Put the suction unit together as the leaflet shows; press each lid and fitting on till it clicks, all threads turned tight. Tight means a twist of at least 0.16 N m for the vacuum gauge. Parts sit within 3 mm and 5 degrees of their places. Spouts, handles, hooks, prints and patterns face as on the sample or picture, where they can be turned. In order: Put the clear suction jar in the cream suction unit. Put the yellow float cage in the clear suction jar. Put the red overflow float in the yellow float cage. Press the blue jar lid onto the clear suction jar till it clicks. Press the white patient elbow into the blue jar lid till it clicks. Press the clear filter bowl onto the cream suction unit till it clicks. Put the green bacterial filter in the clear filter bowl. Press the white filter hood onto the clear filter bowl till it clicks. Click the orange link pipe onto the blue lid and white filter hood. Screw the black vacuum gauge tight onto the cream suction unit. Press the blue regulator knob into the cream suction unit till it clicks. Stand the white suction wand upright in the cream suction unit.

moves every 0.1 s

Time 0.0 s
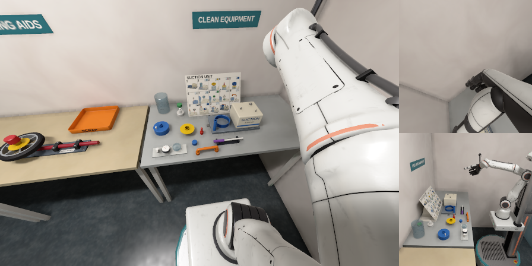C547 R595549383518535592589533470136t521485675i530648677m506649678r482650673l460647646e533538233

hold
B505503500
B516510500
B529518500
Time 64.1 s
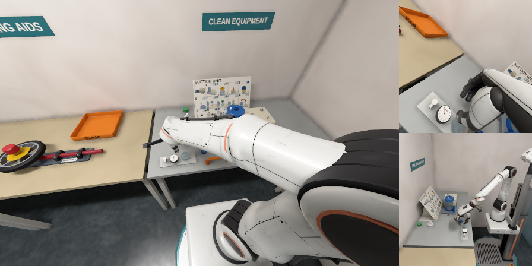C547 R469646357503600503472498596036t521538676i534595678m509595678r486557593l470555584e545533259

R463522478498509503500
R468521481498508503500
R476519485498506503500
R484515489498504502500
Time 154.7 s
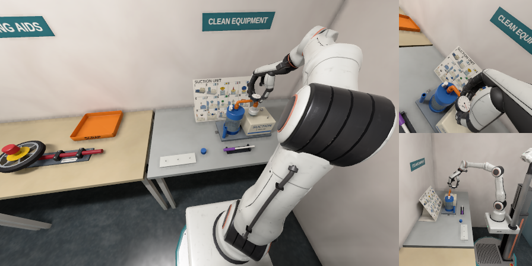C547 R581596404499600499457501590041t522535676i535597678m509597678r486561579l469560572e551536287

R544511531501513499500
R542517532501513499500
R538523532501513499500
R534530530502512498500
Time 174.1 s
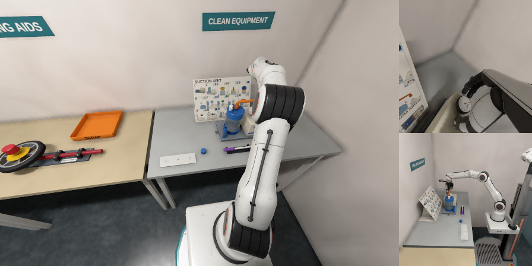C548 R608631431500600501597500523066t521523677i534610678m508610678r486558588l469556579e552552319

Rr500500503l501500502
Rr500500503l500500503
Rr500500503
Rr500500503l500500503
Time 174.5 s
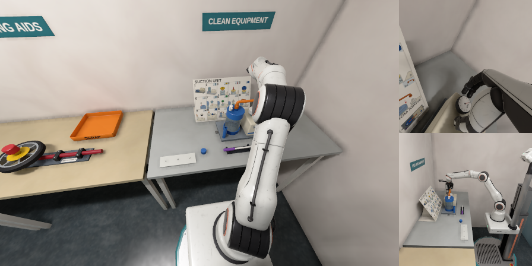C548 R608631431500600501597500523065t521523677i534610678m509610678r486557592l469556583e552552319

R500495499
R500486499
R500475499t500505500i500496500m500496500
R499465498500499500500t500506500i500495500
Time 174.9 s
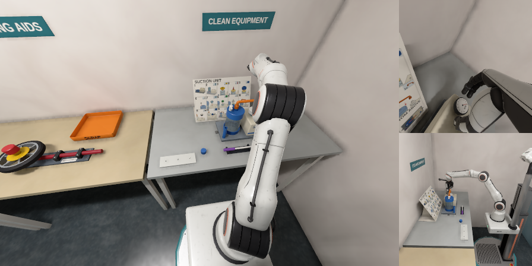C548 R608626431500600501597499523064t521524677i534609678m509609678r486557594l469555585e552551318

R496457497500498500500i500495500m500495500
R490451494500497500500t500505500i500495500m500496500
R483451489500497500500t500504500i500495500m500496500
R475455483500496500500t500501499i500499500m499500500
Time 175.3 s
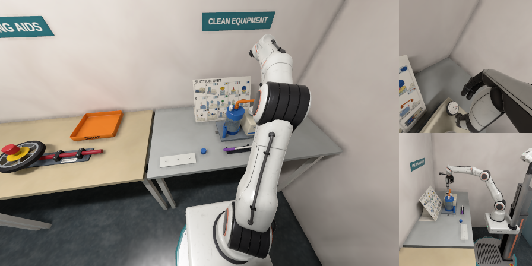C548 R604607429501600501596499527050t522531677i534602678m509603678r486557594l469555585e550548313

R467465479499496500500t500506499i500497500m500497500r500500498l501500499
R461475475499496500500t499500500i500499500m500501500r500499500l501500500
R457485472500496500500t500507499i500496499m500497499r500500499l501500499
R456494470500496501500t500499500i501500500m500499500r500500501l500500501
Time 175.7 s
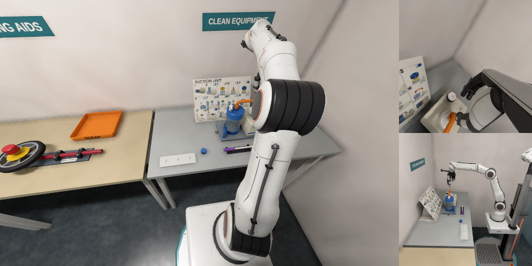C547 R589595419501600502594498533046t521534676i533599678m509602677r486557593l470555584e544540300

R455502469499496501500i500501500
R454508470498495501500t500497501
R456513471499495501500
R457517471499495501500
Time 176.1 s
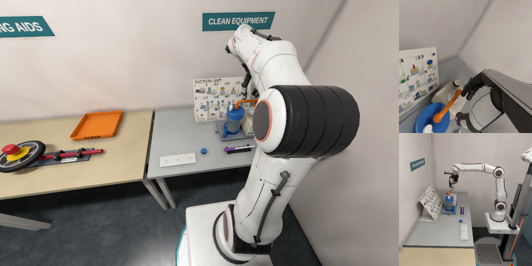C547 R569598406501600502592498539046t521533677i534600678m509601678r486557594l470555585e539534284

R457520471499495501500
R458522472499495501500
R459524473499495501500
R460526474499495501500
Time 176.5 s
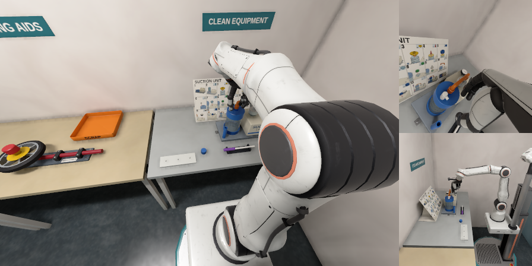C547 R551607394501600502589498546046t521533677i534600678m509601678r486557594l470555585e538532272

R461529474499496501500
R462531475499496501500
R463532476499495501500
R464533476499495501500
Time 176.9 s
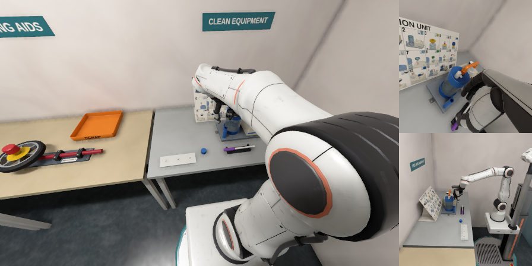C547 R535620384501600502585498552046t521533677i534600678m509601678r486557594l470555585e539532266

R466535477499495501500
R468538478499496501500
R469540479499496502500
R471541482499496502500
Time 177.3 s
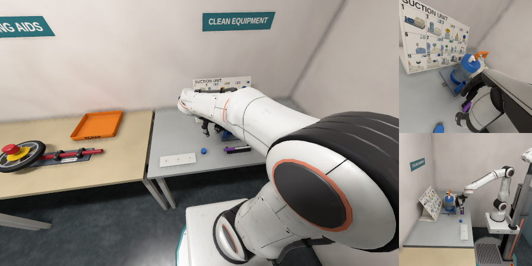C547 R520636374501600501582498557046t521533677i534600678m509601678r486557594l470555585e539532266

R475542484499496501500
R480543487499497501500
R486540490500498501500
R492534494500498501500
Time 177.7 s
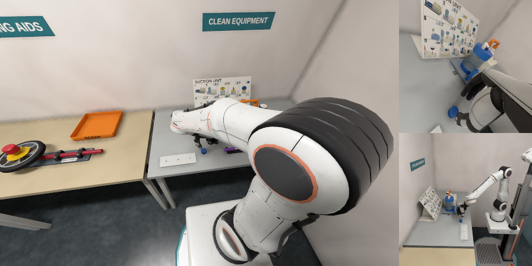C547 R511654369501600501579499561046t521533677i534600678m509601678r486557594l470555585e534533272

R497524497
R499512499
hold
hold
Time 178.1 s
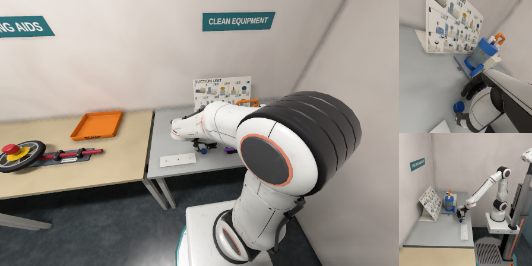C547 R510661368500600501579499562046t521533677i534600678m509601678r486557594l470555585e532533275

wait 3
R501500500
hold
hold
R502505500
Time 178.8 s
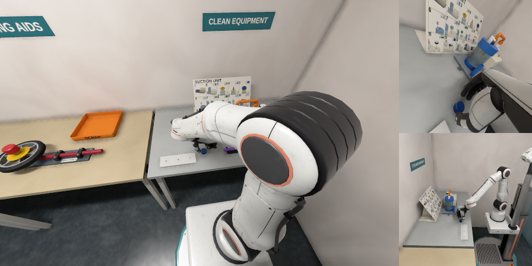C547 R510661368500600501579499562046t521533677i534600678m509601678r486557594l470555585e532533275

R502511500499500501500
R502512500
R501509500t500504500i500498500m500498500
R501506499501500500500t500506500i500496500m500496500
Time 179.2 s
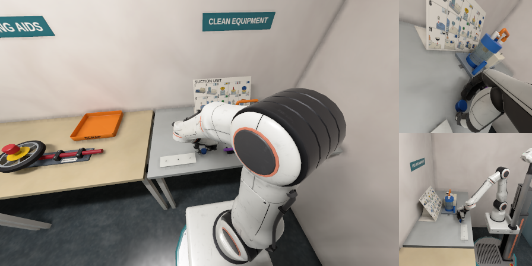C547 R510666368499600500579501562043t522535677i533599678m509600678r486557594l470555585e530534278

R500503499i500496500m500496500
R500501499t500505500i500496500m500496500
Rt500504500i500496500m500496500
R501500500t500504500i500496500m500496500
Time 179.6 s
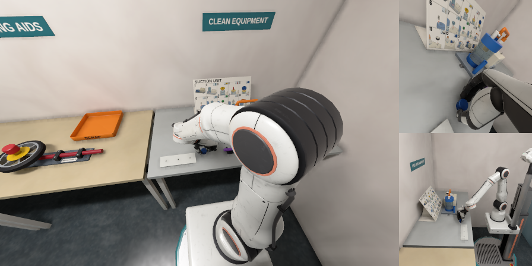C547 R510666368500600500578500562032t522541677i533594678m509594678r486557594l470555585e530534279

Rt500504500i500496500m500496500
Rt500504500i500496500m500496500
Rt500499500i500495500m500499500
Rt500507498i500498499m500498499r500500499l500500499
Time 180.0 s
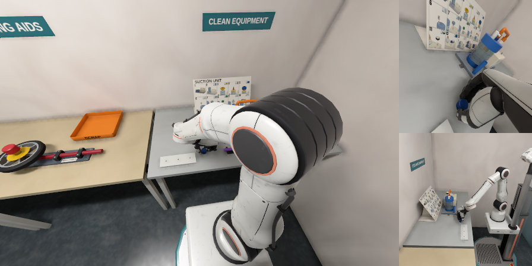C547 R510666368500600500578500562028t522541677i534590678m509592678r486557594l470555585e530534279

Rt501519494i499494498m500493497r500500496l501500496
Rt502524492i499492497m499491496
Rt502521493i498491497r500500496l501501496
Rt502520494i498490497m499490496r500500496l501501496
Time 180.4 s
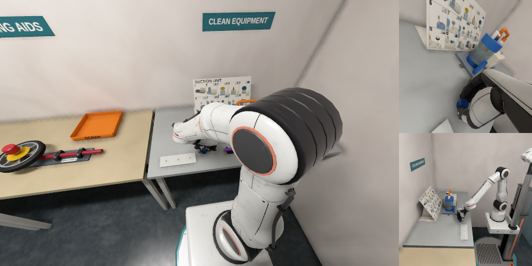C547 R510667368500600500578500562024t522546676i534591678m508592677r486557590l470556581e530534279

Rr500500496
R501498499r500501496l501501497
R502492495r499501496l500501497
R505485490
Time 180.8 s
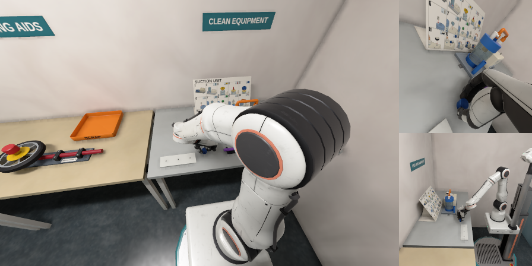C547 R511664367500600501578500562024t522546676i534591678m508592677r486558584l470557576e531533277

R517478489r499501496l500501497
R530475492
R540474499t502522493i498488497m500488496r500501497l500501497
R546474506t502525492i498486496m500487495r500502498l500501498
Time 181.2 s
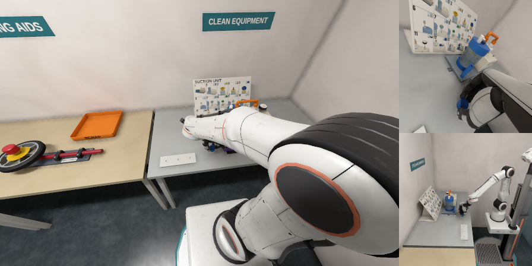C547 R524654365499600501578501562024t522546676i533591678m508591677r486559581l469559573e539532265

R549474511t502528490i498485495m500486494
R551475513500500499500r499502499
R549477515r499502499
R549478517i498486496m500486495
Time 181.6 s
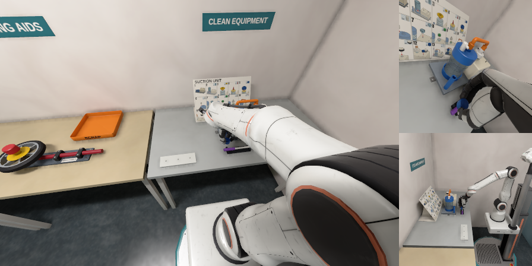C547 R545644371498600500578501563024t522546676i534590677m508591677r485561579l469559572e541533256

R549479518
R549480519
R549481521
R549482522
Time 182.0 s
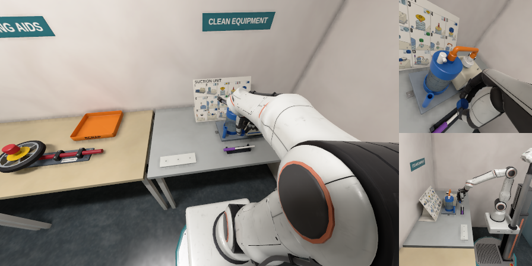C547 R566635379498600500578501563024t522546676i534590678m509591677r485561579l469559572e539532258

R549482523
R549483524
R549485525
R548487526
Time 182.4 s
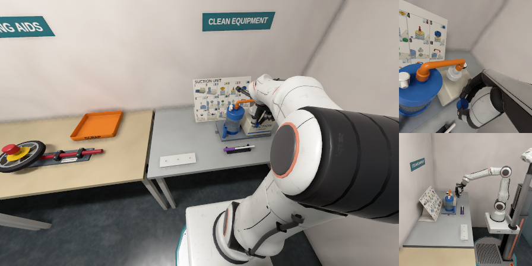C547 R584629388499600499578501563024t522546676i534590678m509591677r485561579l469559572e540532269

R547489528501500499500
R546491530
R542496531
R536500531
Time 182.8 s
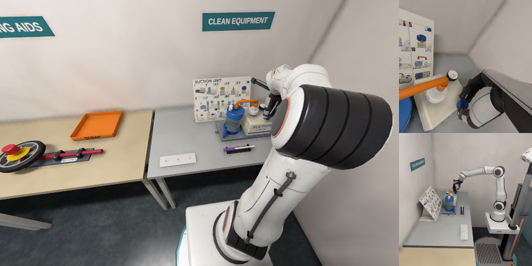C547 R605625403498600499578502563024t522546676i534590678m509591677r485561579l469559572e546534283

R526506528
R515509522
R506507513
hold
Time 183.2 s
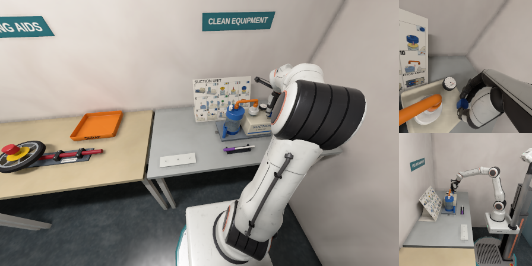C547 R611628410499600499578501563024t522546676i534590678m509591677r485561579l469559572e551538293

hold
hold
hold
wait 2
R499499499
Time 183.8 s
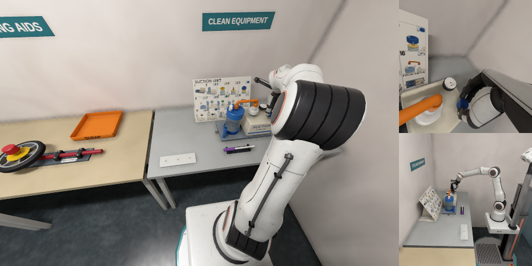C547 R611628410499600500578500563024t522546676i534590678m509591677r485561579l469559572e550538293

hold
hold
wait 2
R499501498501500499500
R499503498
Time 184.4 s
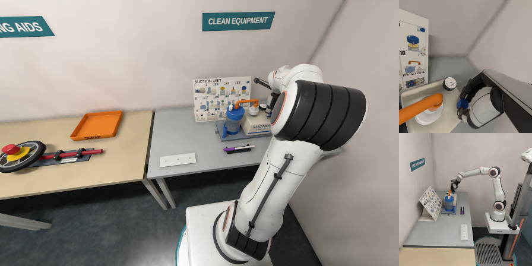C547 R611629410500600501578500563024t522546676i534590678m509591677r485561579l469559572e550538293

R499504498t503527491i497485495
R499505499
R500505499
R500505499
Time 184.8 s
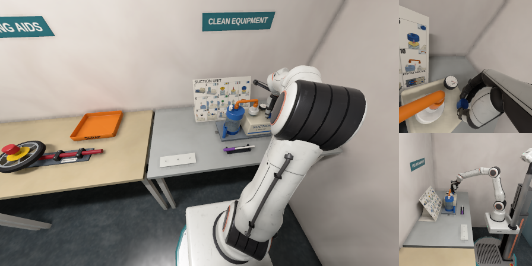C547 R611631410500600501578499563024t522545676i534590677m509591677r485561579l469559572e550538293

R499505499
R499504499
R500504499
R500505499
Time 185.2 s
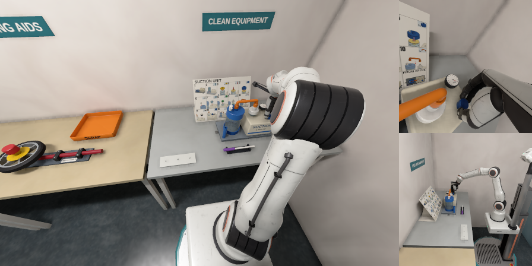C547 R611633410500600501578499563024t522545676i534590677m509591677r485561579l469559572e551538294

R499505499
R499503499
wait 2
R500505498t505541483i497479492m499480491
R500507498t506546480i496476491m499477489
